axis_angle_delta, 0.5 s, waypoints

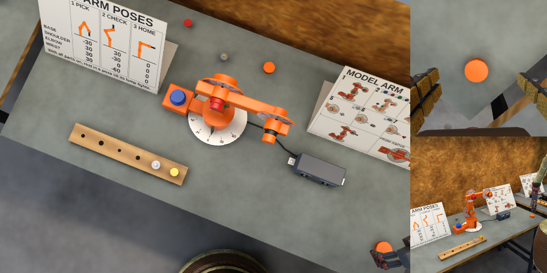R 503 -318 94, 1 1 -100, 71 -70 0, 117. Base. Camera 405 253 1417, 16 6 -99, 36 -93 0

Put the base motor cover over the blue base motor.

position: -0.4 -1.0 -2.7; rotation: -0.62 -0.18 -0.77 0.7
base: 0.0 0.0 0.0
